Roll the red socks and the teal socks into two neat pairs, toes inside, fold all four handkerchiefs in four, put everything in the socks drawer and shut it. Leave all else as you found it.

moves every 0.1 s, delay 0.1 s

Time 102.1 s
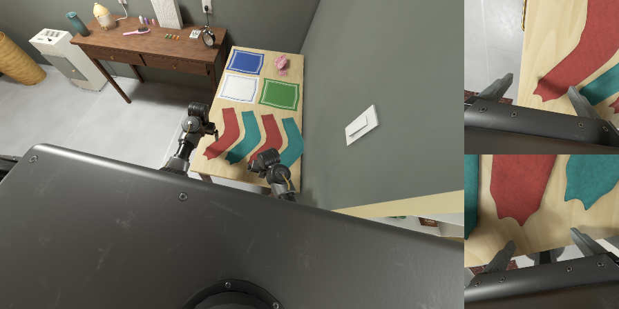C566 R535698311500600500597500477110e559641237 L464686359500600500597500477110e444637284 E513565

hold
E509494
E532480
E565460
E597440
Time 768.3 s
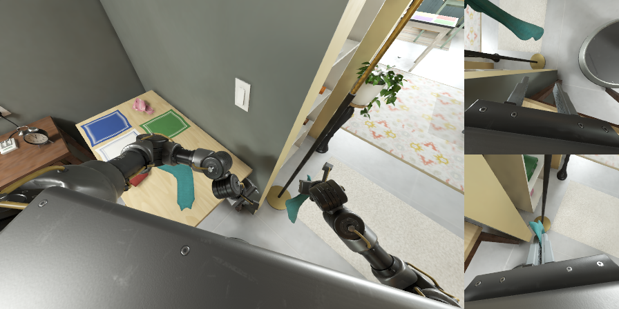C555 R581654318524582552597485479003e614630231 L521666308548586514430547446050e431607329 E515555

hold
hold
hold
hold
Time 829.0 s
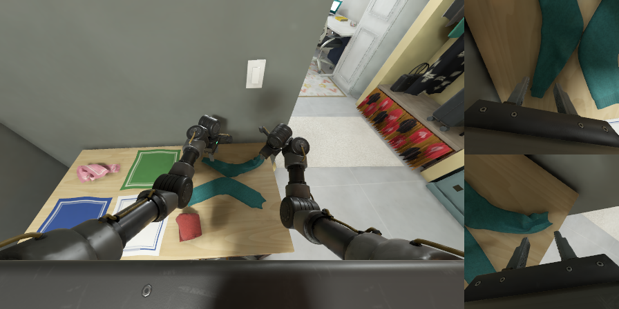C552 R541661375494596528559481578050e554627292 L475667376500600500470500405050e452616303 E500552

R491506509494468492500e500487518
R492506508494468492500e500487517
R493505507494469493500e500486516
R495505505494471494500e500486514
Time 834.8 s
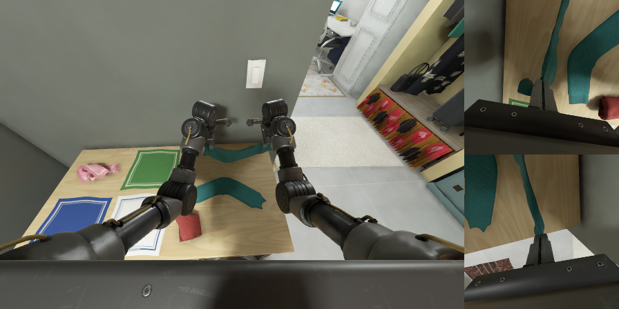C552 R539643374500600508495492600003e550620300 L475643371499600509505509401002e456619298 E500552

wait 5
R500499500 L500499500
R500494500e500494500 L500494500e498494500
R500486500e500485500 L500486500e498486500
R500478500e500479500 L500478499e499479500
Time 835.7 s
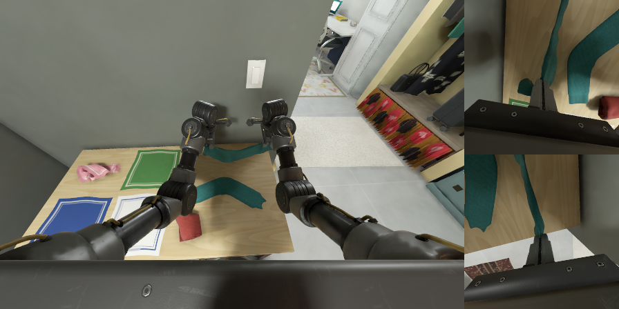C552 R539643374500600508495492600003e550619300 L475643371499600509505509401002e455618298 E500552

R500473499e499476501 L500473499e501477501
R500473499e499477501 L500473499e501477501
R500475500e500477501 L500475500e501477501
R500478501e501478500 L500479500e500478500
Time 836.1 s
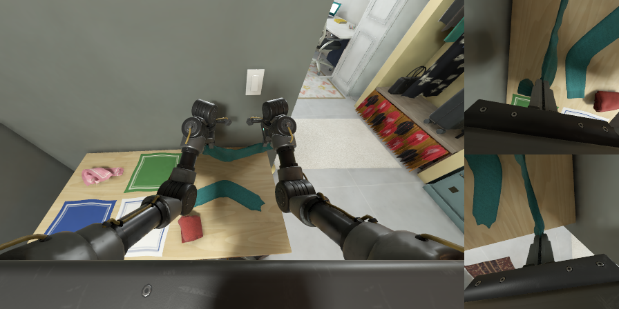C552 R539642374500600509495491600003e550618300 L475641371499600509505509401002e456618299 E500552

R500480500e501479500 L500481500e499479500
R500485500e501481498 L499485499e499481498
R500492500e500488498 Le499488498
Re500497499 L500498500
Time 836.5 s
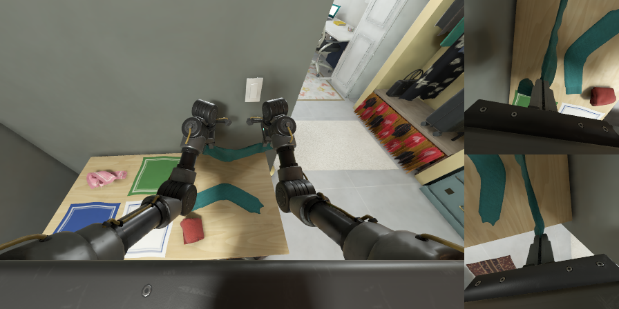C552 R539643374500600509495491600003e550619300 L475643371499600509505509401002e455619298 E500552

hold
hold
R500499500
hold
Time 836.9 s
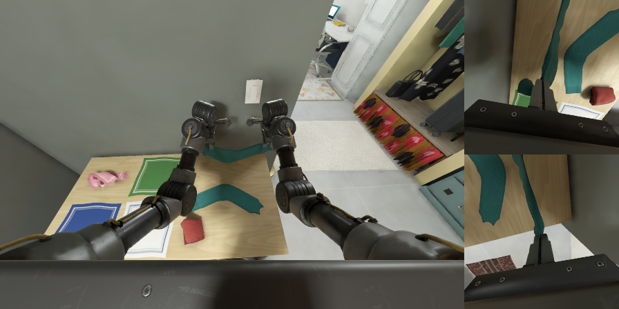C552 R539643374500600508495492600003e550620300 L475643371499600509505509401002e456619298 E500552

hold
R496512486502504500500 L497513493502504499500
R493526472505507500500 L494526487504507499500
R491532464506508500500 L491532483505508500500
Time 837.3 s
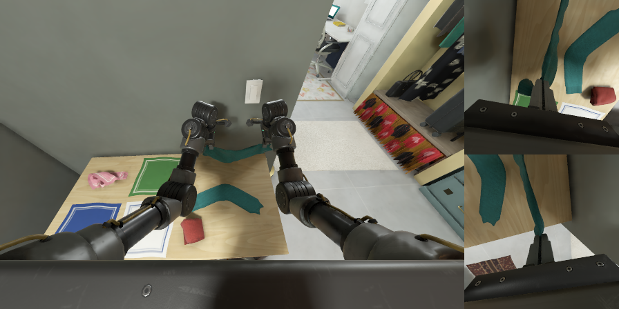C552 R537647370500599510499490599003e550626293 L474647369500599510502510401002e454624293 E500552

R491530464506508500500 L491530483506509500500
R492530465505508500500 L492531484506509500500
R492531467505508500500 L493531486506508499500
R495528476504506501500 L495527488505505499500
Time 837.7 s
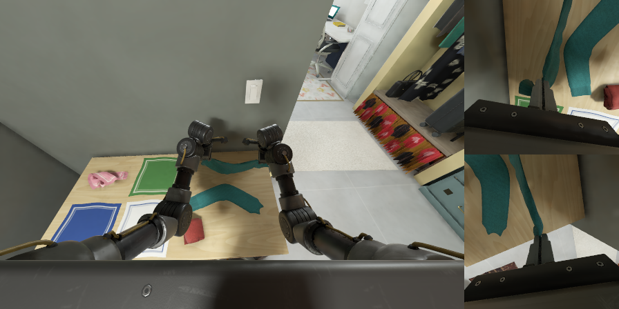C552 R534660356503598519510481598003e555637276 L471660363502598519489519402002e450633282 E500552

R497523485504502501500 L497522489504502499500
R498520490504500500500 L498520489504500500500
R499520490504500499500 L498520489504500500500
R498519486504500499500 L498519486505500499500
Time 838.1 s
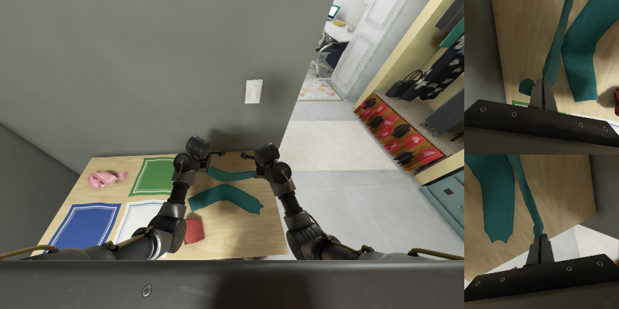C552 R533669350503597525513475596003e561641268 L469669358504597525487525404002e445638273 E500552

R498518483506500500500 L497518483506500499500
R498517480507500500500 L497518480507500499500
R497516480507500499500 L498517480507501499500
R497517480506500499500 L498518480506500499500
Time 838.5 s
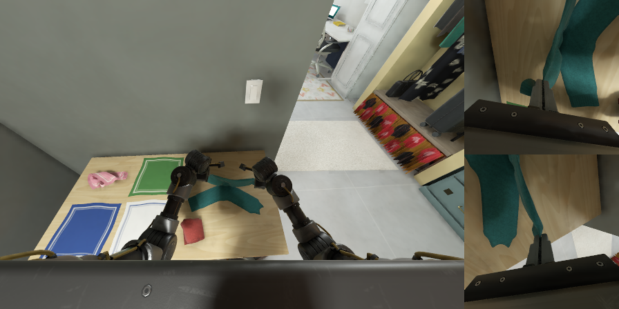C552 R532677342505594533513467593003e573642261 L468677351504594533487533407002e436642263 E500552

R497518480506500500500 L497518481506500499500
R497518481506500500500 L497517481507500498500
R497517480506499499500 L497517480507500498500
R497516481506499499500 L498516480506501499500
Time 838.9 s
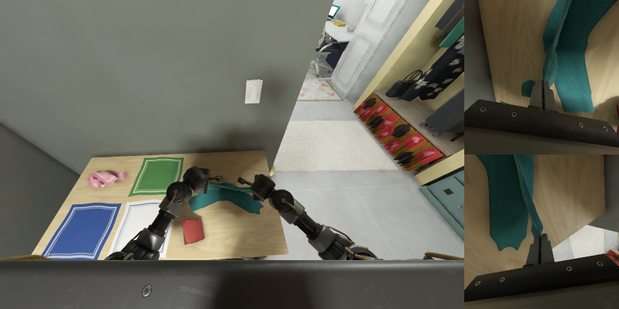C552 R530685334506591541513458590003e589639263 L467685343506591542488542410002e420643255 E500552

R496516481506500500500 L498516480506501499500e463493493
R497515482506500500500 L498516481506500499500e465491496
R497515481505500500500 L497516481506500499500e467490500
R497515481505500499500 L497515482506500499500e472490503
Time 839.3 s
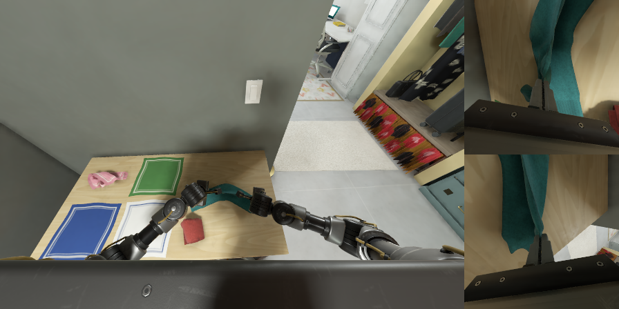C552 R529691326507587549512451586003e598632273 L466691335507587548488549414002e408641253 E500552

R497515481506500499500 L497515480506500499500
R498514482506500499500 L497515480506500499500
R499514482505500499500 L497514482505500499500
R500509488 L498509489503500500500
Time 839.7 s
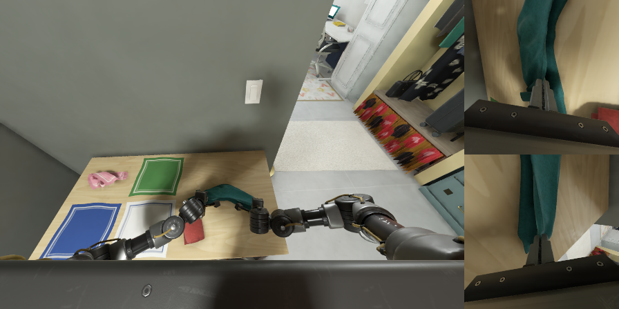C552 R528698317507582557512443581003e593621293 L465698326509582556489557419002e398637252 E500552

hold
hold
L501499500
hold
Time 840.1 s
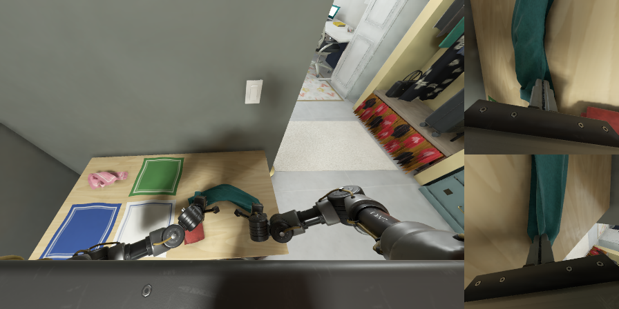C552 R528699316508581558511442580003e592621293 L464699325508581558489558420002e398637252 E500552

hold
hold
R500500499501502500500 L500500499501493500500
R500500499501503500500 L500500499501487499500
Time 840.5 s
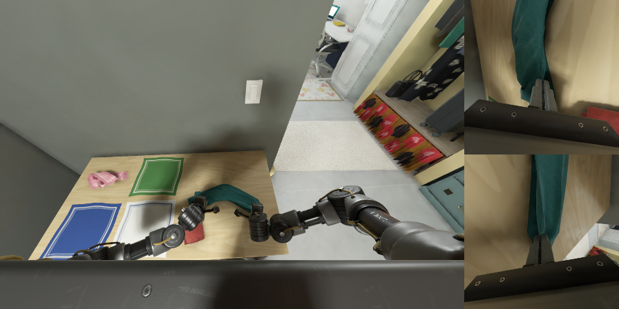C552 R528699316508581558512442580003e592621294 L464699325508581558489558420002e399638252 E500552

R500500499500504500500 L500499498500483499500
R500499499500505500500 L499499498500483500500
R500500498500505500500 L499500497500483500500
R500499499500504500500 L499500497500482500500
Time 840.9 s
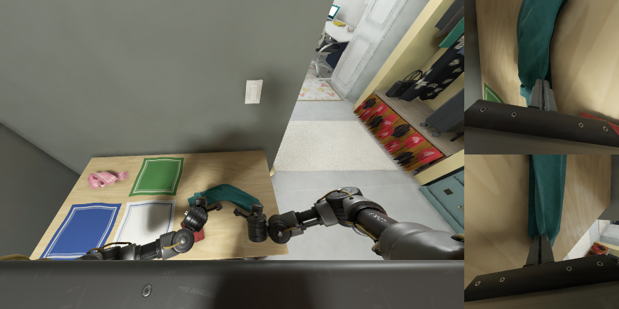C552 R528699315511581558517441579003e590623292 L464699324496581559509559420002e408641255 E500552

R500500499500504500500 L499500497500482500500
R500500499500504500500 L500500496500483500500
R500500498500504500500 L500500497500485500500
R500500498500504500500 L504498500501488499500e535508488
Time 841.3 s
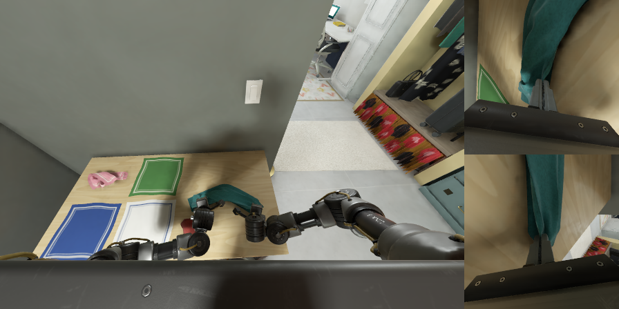C552 R528699315514581557521442578003e590624291 L464699322484581557526559424002e417642258 E500552

R499500499501503500500 L502499499500489499500e544512462
L497501496500492500500e534508464
L496501496e515503483
Le503501496
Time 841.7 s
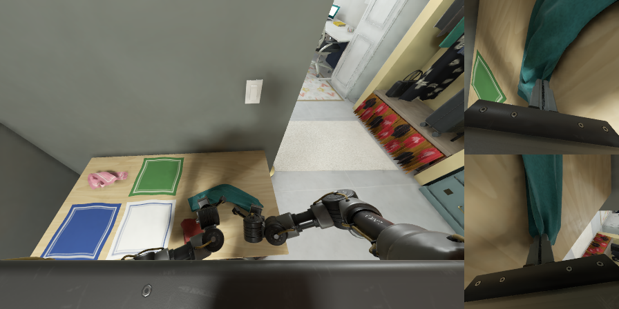C552 R528699314517581557524441577003e588624292 L464699322477581553539558428002e431645248 E500552

hold
hold
hold
hold
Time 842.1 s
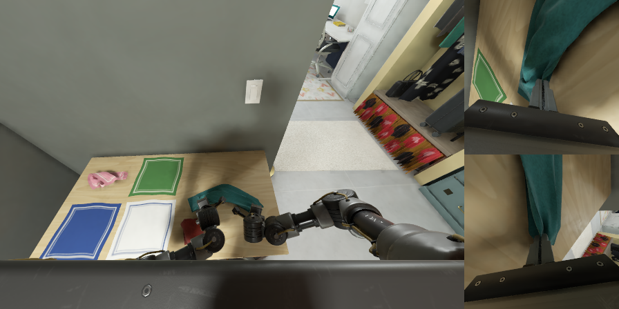C552 R528699314517581556524441577003e589624291 L464699321476581554539559429002e432645247 E500552

R501500500
R501500500
hold
hold
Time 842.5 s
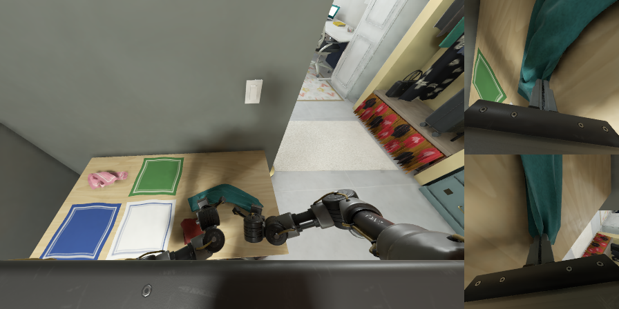C552 R528699314517581556524441577003e589624291 L464699321476581554538559429002e432645247 E500552

R500499499500500500510 L500500499500500500510
R500499499500500500520 L500500499500500500520e505500494
R500499499 L501499499e508501492
R500498498500501500514 L501498498500500500505e508501492
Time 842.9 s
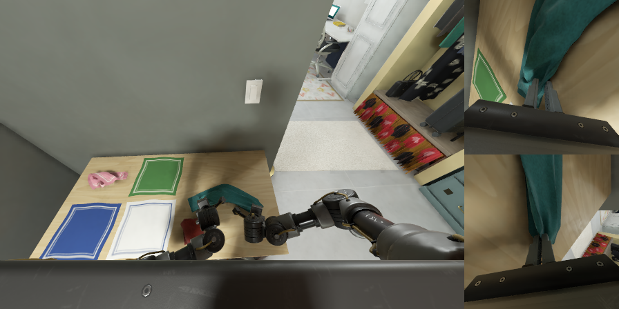C552 R528699314517581556524441577019e589624292 L464699321476581554538559429022e434646245 E500552

R499494496 L501494496e510501490
R497490493500500500505 L502490494500500500504e514500485
R497487491 L502487493e520500480
R499487492499500500500 L500486494e522499479
